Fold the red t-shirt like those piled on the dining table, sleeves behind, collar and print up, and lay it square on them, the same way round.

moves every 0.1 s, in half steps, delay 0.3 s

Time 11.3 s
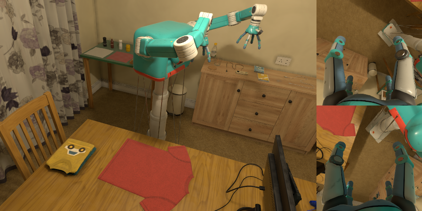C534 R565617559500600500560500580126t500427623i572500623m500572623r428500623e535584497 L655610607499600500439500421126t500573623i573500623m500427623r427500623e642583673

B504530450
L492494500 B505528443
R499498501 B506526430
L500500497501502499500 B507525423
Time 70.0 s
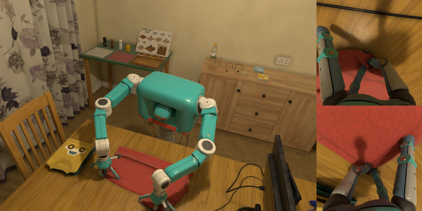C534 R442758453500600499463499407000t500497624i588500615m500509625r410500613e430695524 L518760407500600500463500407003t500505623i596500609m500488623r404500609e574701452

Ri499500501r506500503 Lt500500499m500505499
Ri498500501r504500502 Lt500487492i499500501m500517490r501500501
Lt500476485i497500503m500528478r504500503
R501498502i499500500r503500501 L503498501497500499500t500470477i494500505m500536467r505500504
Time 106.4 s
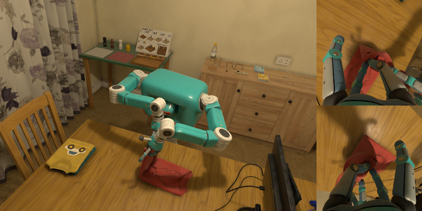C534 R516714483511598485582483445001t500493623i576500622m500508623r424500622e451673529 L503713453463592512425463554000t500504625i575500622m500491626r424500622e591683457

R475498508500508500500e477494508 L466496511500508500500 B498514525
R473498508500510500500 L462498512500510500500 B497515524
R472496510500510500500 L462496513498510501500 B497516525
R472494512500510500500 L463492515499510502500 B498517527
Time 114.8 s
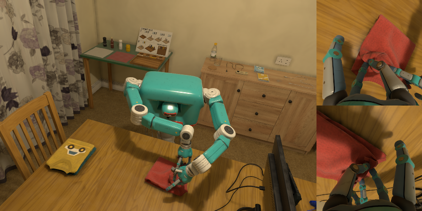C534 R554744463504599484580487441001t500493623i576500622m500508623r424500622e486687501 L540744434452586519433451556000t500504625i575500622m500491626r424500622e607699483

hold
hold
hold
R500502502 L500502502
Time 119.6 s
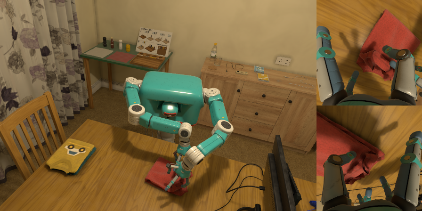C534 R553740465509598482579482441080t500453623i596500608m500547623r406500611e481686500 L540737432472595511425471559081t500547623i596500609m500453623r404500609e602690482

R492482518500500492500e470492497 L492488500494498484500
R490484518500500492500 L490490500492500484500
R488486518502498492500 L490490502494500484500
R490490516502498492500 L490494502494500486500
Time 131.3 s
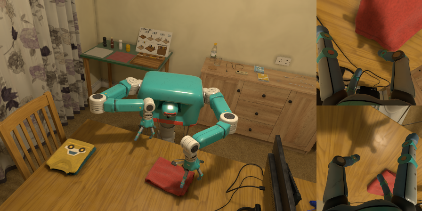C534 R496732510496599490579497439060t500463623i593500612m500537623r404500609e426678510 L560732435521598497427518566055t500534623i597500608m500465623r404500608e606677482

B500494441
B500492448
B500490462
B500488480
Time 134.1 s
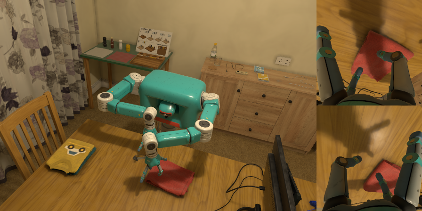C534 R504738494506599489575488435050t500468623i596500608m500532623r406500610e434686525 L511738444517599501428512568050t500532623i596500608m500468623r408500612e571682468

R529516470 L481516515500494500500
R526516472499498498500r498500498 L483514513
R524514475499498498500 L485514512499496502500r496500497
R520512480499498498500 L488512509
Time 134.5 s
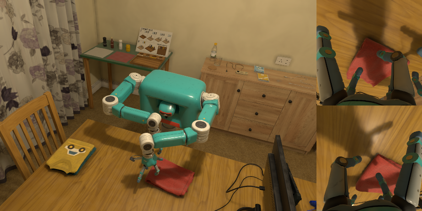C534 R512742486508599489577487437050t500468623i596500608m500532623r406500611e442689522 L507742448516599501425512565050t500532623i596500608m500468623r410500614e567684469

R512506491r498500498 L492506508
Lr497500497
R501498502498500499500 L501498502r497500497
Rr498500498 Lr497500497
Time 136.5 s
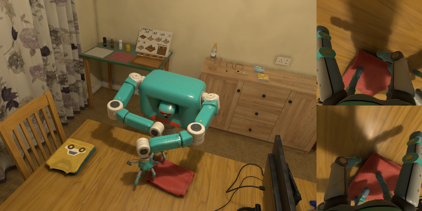C534 R517753480510599489578485439050t500468623i596500608m500532623r404500609e448695520 L503754451515599501423511562050t500532623i596500608m500468623r410500614e563690471

L501506502
hold
hold
hold
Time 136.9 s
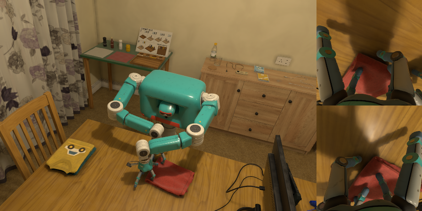C534 R517757481510599488578485439050t500468623i596500608m500532623r404500609e448696521 L502757451515599501423511563050t500532623i596500608m500468623r410500614e563692472

R500500500 L500498500
R500502500 L500500500
R501502502 L501502502
hold
hold
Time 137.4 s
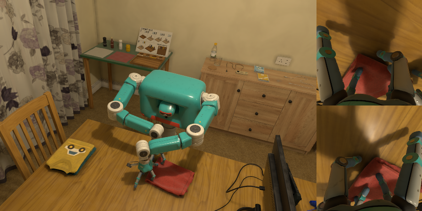C534 R517757480510599488577485439050t500468623i596500608m500532623r404500609e448697521 L503758451515599501423511562050t500532623i596500608m500468623r410500614e563693472

hold
Rm500499500
hold
hold
L500500500
L500502500
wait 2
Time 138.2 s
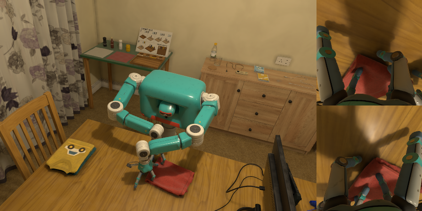C534 R517757481510599488578485439050t500468623i596500608m500532623r404500609e448697521 L503758451515599501423511562050t500532623i596500608m500468623r410500614e563693472

Lm500500501
L501500502
L501502502
Rt500499501
Lm500501500
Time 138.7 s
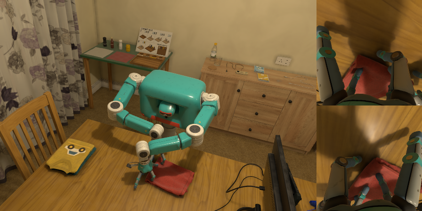C534 R517757481510599488578485439050t500468623i596500608m500532623r404500609e448697521 L503759451515599501423511562050t500532623i596500608m500468623r410500614e563693472

L501500502
hold
Rt500504500m500496500 Lt500496500m500505500r494500495
R502500501t500506500m500495500 L502500499t500495500m500506500
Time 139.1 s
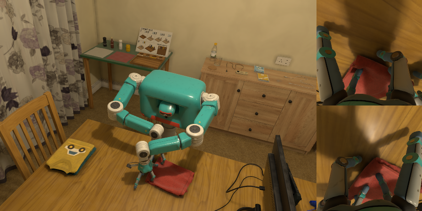C534 R517757481510599488578485439050t500468623i596500608m500532623r404500609e448697521 L503759451516599501423511562050t500532623i596500608m500468624r410500614e563693472

R504500499m500495500 L504500499t500495500r494500495
R506500498t500506500m500495500 L506498498t500495500m500506500
R506500498t500506500m500494500 Lt500495500m500506500
R504498499t500506500 L504498499t500495500m500506500
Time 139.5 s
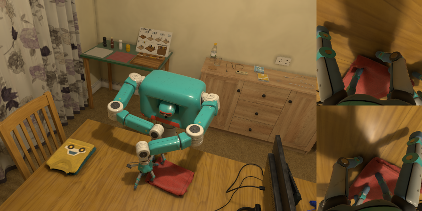C534 R517757480510599489577485439043t500472623i596500608m500530623r404500609e449697521 L503759451516599501423512562044t500528623i596500608m500470624r406500611e563693472

R504498499t500506500m500495500 L506498498t500495500m500507499
R504500499t500506500m500494500 Lt500495500m500507499
R504500499t500506500m500494500 L504500499t500495500m500506499
R504498499t500506500m500494500 L504498499t500495500m500506500
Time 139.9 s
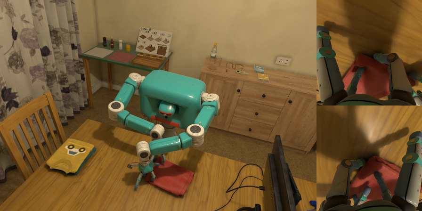C534 R518757480510599488577485439032t500479623i596500608m500525623r404500609e450697520 L504759451516599501423512562034t500522623i596500608m500475624r404500609e563693471

R504500499t500506500m500494500 L506498498t500495500
R504500499t500506499m500493499 L506498498t500495500m500505500
R504500499t500506499m500493499 L504498499t500495500m500506500
R504500499t500506499m500493499 L504498499t500494500m500506500
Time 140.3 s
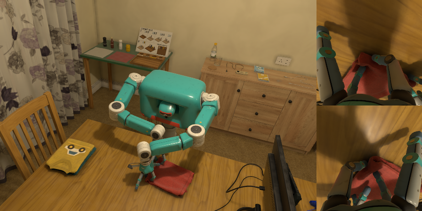C534 R519757479511599488577484439021t500486624i596500608m500521624r404500609e450697520 L504759450516599501423512562024t500517623i596500608m500480623r404500609e564693471

R504500499m500498499 L506498498t500494499m500506499
R504500499t500506499 L506500498t500493499m500507499
R504500499t500506499 L506500498t500493499m500508499
R506500498t500506499 L506498498t500494499m500505499
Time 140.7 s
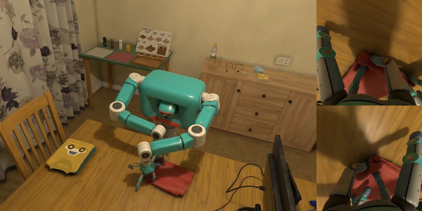C534 R520757479511599488577484439013t500491624i596500608m500517624r404500609e452697520 L505758449515599501423511562016t500512624i596500608m500483624r404500609e565693471

R506500498t500506499m500499500 L505498497t500493499m500502499
R506500498t500507499 L505500497t500492496i499500501m500512494
R504498499t500511493i498500502m500485493r501500500 L505500497t500483489i496500504m500526484r503500502
R504500499t500520485i495500504m500471483r503500502 Lt500475480i495500504m500537471r505500504
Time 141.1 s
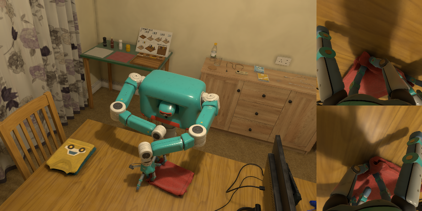C534 R520757478510599488578485439010t500495624i596500608m500518623r404500609e453697520 L506758449515599501423511563009t500508624i596500608m500486625r404500609e566693470

Rt500526477m500462471r505500504 L504500499t500475479i495500504m500538468r505500505
Rt500525479i495500504m500464473r505500504 Lt500476480i495500504r505500504
Ri495500504r504500503 Li495500504m500537469r505500504
Ri495500504r503500502 Li494500504r506500505
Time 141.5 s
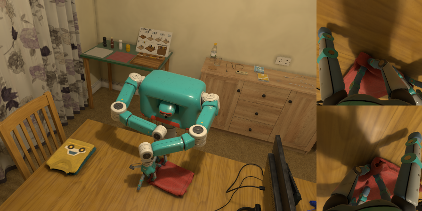C534 R521757478510599488577485439005t500498623i594500611m500517623r408500612e453697519 L507758449515599501423511563003t500504623i593500612m500487624r407500611e566693470

Ri494500504 Li494500504r503500502
Ri494500504r501500500 Li494500504r502500501
R500496500i494500504 L502498499i494500503
R502492499i494500503 L502492499i495500503r503500501
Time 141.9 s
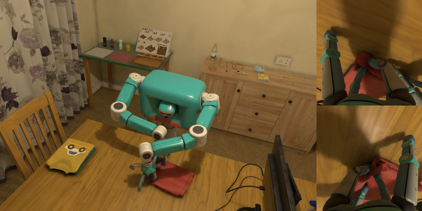C534 R521757478510599488577485439004t500498622i588500615m500516622r415500618e453697519 L507758449515599501423511563003t500504622i587500616m500487623r414500617e567693470

R502486501 L502484499r504500502
R504480501 L502480499i496500502r505500503
R504476499i496500502 L504476499i497500501r506500503
R504476499i496500502 L504474499
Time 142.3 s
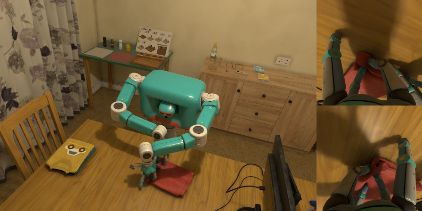C534 R521756478510599489577485439004t500499622i581500619m500516622r419500620e453697519 L507757448516599501423511563003t500504622i580500620m500487623r417500618e567693470

R504474501 L504472501i498500501r503500501
R504472501 L502472501i498500501r502500501
R504472499 L502472501r502500501
R502472499 L504472499
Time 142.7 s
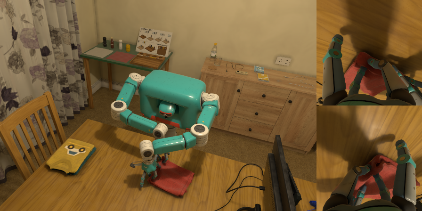C534 R522752477510599489577485439004t500499622i577500621m500516622r419500620e454695519 L507753448515599501423511563003t500504622i577500621m500487623r423500621e568690469

R502472499 L504472499
R504474501 L504472501
R504474501 L504474501
R504476501 L504476499
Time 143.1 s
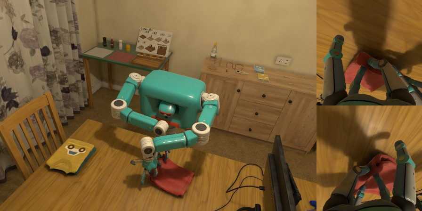C534 R522746477510599489577485439004t500499622i576500622m500516622r419500620e454692519 L508748448515599501423511563003t500504622i576500622m500488623r424500622e569687469

R502478499 L502478501
R502480499 L502480501
R502484501 L502484501
R502490501
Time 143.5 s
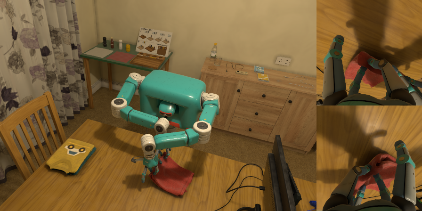C534 R523742477510599489577485439004t500499622i576500622m500516622r419500620e455689518 L509743447515599501423511562003t500504622i575500622m500488623r425500622e570685468

hold
L500496500
hold
hold
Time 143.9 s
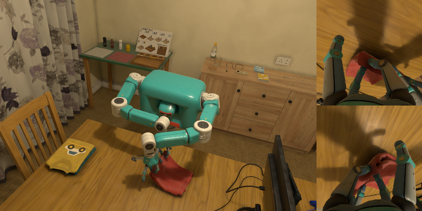C534 R523739476510599489577485439004t500499622i576500622m500516622r419500620e455688518 L509741447515599501423511563003t500504622i575500622m500488623r425500622e570683468

hold
R501494502 L501494502
R501486502e501492502 L501484502e499488502
R501474502e503486503 L501472502e499474504
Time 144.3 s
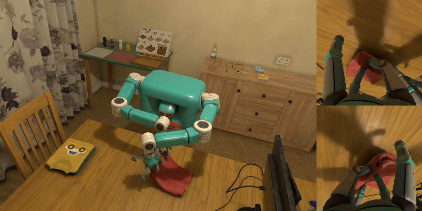C534 R523739476510599489578485439004t500499622i576500622m500516622r419500620e455688518 L509741447515599501423511562003t500504622i575500622m500488623r425500622e570683468

R501462502e503482505 L501462502e498464507
R501456502e503476505 L501456502e498458507
R502448501498500501500e505470505 L501446502e498454507
R501450504e505468505 L501448502e498454507
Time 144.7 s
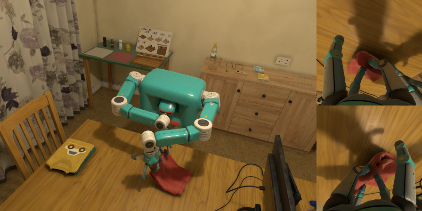C534 R523736476510599489577485439004t500499622i576500622m500516622r419500620e456686518 L509737447515599501423511563003t500504622i575500622m500488623r425500622e570680468

R501450502e503464505 L501452502e498454507
R500458500e503466505 L501460502e498458507
R501456502e503466505 L501456502e497456505
R501454504e503464505 L501452502e499456504
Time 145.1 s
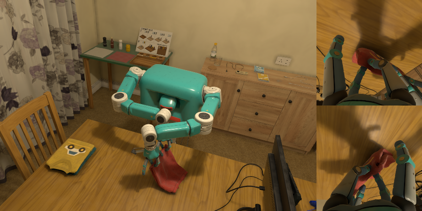C534 R523725477510599488577485439004t500499622i576500622m500516622r419500620e456680520 L509726447515599501423511562003t500504622i575500622m500488623r425500622e570670470

R502452501e503462503 L501450502e498456507
R502460501e503468503 L501460502e499460504
R501462502e503470503 L502464499e499464504
R501458502e503466503 L500458500e499460504
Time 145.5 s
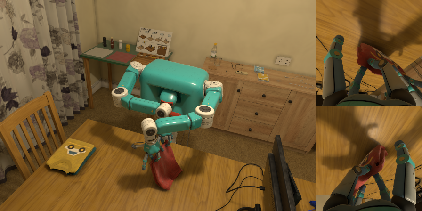C534 R523716477510599488577485439004t500499622i576500622m500516622r419500620e457672521 L509717447515599501423511563003t500504622i575500622m500488623r425500622e569661471

R501456502e503466503 L501456502e499458504
R501458502e503468503 L501456504e499460502
R501458502e503466503 L501458502e499462502
R501456502e503464503 L501456502e499458502
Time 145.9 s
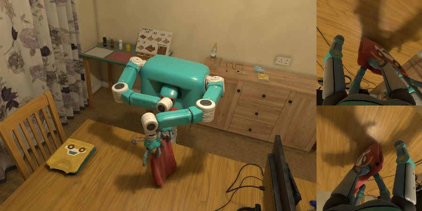C534 R523708476510599488577485439004t500499622i576500622m500516622r419500620e458664521 L509709447515599501423511562003t500504622i575500622m500488623r425500622e569652472

R501452502e503462503 L501454502e499454502
R501450502e503460503 L501450502e499452502
R503452503e503462503 L501452502e499454502
R502452501e505464503 L501450502e499454502
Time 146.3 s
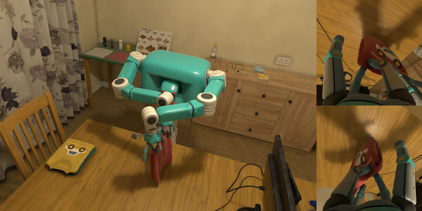C534 R523699476510599488577485439004t500499622i576500622m500516622r419500620e458657522 L509700447515599501423511563003t500504622i575500622m500488623r425500622e568643473

R501454502e503466503 L502454501e499454502
R501462502e503468503 L502462501e499458502
R501472502e503478503 L501472502e499468502
R501482502e502490501 L501482502e498482499
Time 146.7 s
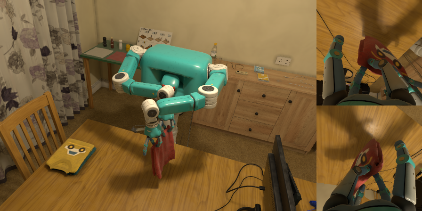C534 R523689476510599488577485439004t500499622i576500622m500516622r419500620e459649522 L509690447515599501423511563003t500504622i575500622m500488623r425500622e568633473

Re502504501
hold
hold
hold
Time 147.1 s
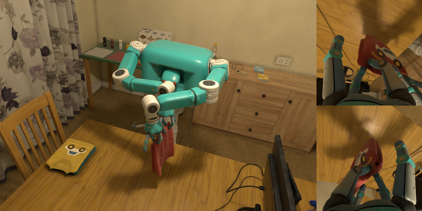C534 R523685476510599488577485439004t500499622i576500622m500516622r419500620e460644523 L509686447516599501423511563003t500504622i575500622m500488623r425500622e568626474

hold
hold
hold
hold
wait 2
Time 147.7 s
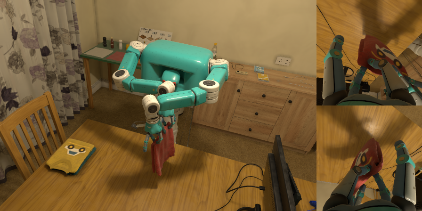C534 R523684476510599488577485439004t500499622i576500622m500516622r419500620e460645523 L509686447515599501423511563003t500504622i575500622m500488623r425500622e568626474

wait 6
R500498506502492499500 L505494503501492502500
R496500509502484501500 L511492503501484502500
R494498510501482504500 L515494502501480504500
R494496510501480504500 L515496502501480504500
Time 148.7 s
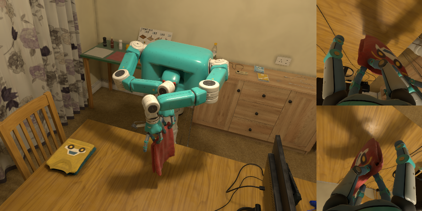C534 R523684476510599488577485439004t500499622i576500622m500516622r419500620e460645523 L509686447515599501423511563003t500504622i575500622m500488623r425500622e568626474

R495494512501478504500 L518496504501478504500
R493496512501476504500 L520496505501478504500
R492496510502474506500 L522496505502476506500
R492496510502474506500 L520496507502474506500
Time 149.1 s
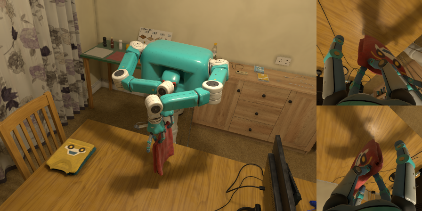C534 R522685478510599490585487449004t500499622i576500622m500516622r419500620e459644523 L512685447513599504415509552003t500504623i575500622m500488623r425500622e572626472

R492494510502474506500 L522496506502472506500
R490496511500472506500 L523496508502470506500
R490496511500470506500 L523496510500470506500
R490496511500468506500 L523496510500470506500
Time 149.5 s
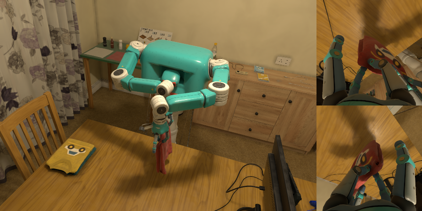C534 R520684480508599493593490465004t500499622i576500622m500516622r419500620e458643523 L516685448508599507407505536003t500504623i575500622m500488623r425500622e579626470

R488496509500468506500 L526496512500470506500
R487496507500468506500 L526496514500468506500
R489496507500468506500 L525496516500468506500
R491496506498468507500 L525496516498468507500
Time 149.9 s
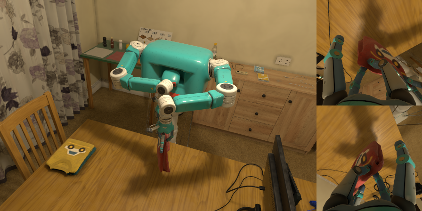C534 R518684482504600494599495486004t500498623i576500622m500516622r419500620e456642523 L520685450502600508401501515003t500504622i575500622m500488623r425500622e588626468

R491496504498468507500 L525496518498466507500
R488496503498468507500 L524498519498466507500
R488496503495466505500 L524498519498468507500
R490496503495466505500 L524498521498468507500
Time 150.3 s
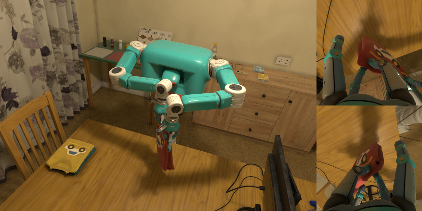C534 R516684483501600494599499510003t500498623i576500622m500516622r419500620e455641524 L525684452496600507400496491002t500504622i575500622m500488623r425500622e598625467

R492498500495466505500 L523496523495466505500
R492498500495468505500 L523498523495466505500
R492498500495468505500 L521498523495468505500
R494496500495468505500 L519498524495468505500
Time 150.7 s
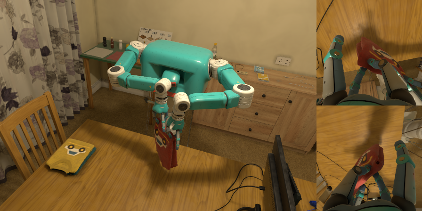C534 R513684483498600491594504534003t500498623i576500622m500515622r419500620e452639524 L530684456489599503406491467002t500504622i575500622m500488623r425500622e607625468

R494496500495468505500 L519498524495468505500
R493496498495470505500 L517498525495468505500
R495498497493470504500 L514498523495470503500
R497498497493472504500 L514496523494472502500
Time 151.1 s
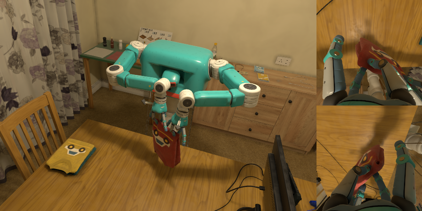C534 R511684483497599487583510555003t500498623i576500622m500515622r418500620e451638524 L534684460486599496417486446002t500504622i575500622m500488623r425500622e614624469

R497498497495472503500 L512496524494472502500
R497496497495474503500 L512498524493472504500
R497496497494474502500 L510498522495474503500
R499496496494476502500 L510498522494476502500
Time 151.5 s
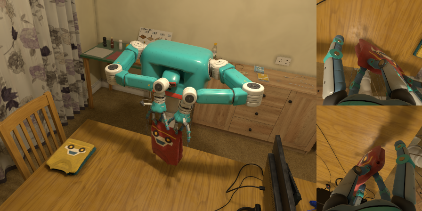C534 R510684482497598482568515571003t500498623i576500622m500515622r418500620e449637525 L538684465484598489431481430002t500504622i575500622m500488623r425500622e618623470

R499498498494478502500 L508496521494478502500
R499498498494480502500 L507498519494480502500
R499496498496480501500 L505498519496480501500
R499496498496484501500 L504498515496482501500
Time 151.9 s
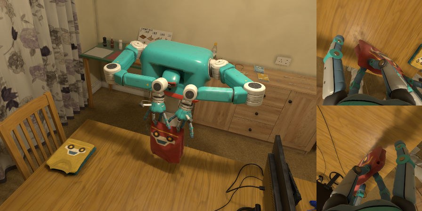C534 R510684480499598478553519582003t500498623i576500622m500515622r418500620e447637525 L540684469485597482446477419002t500504622i575500622m500488623r425500622e619623470

R502496499496490501500 L503496510
R502498499
hold
hold
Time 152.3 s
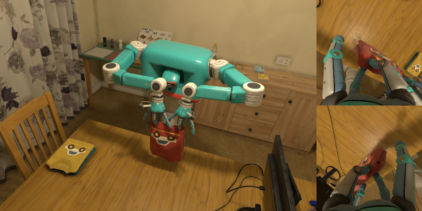C534 R509684479501597475541523588003t500498623i576500622m500515622r418500619e445636526 L541684473487596477459473413002t500504622i575500622m500488623r425500622e618623470

hold
hold
hold
hold
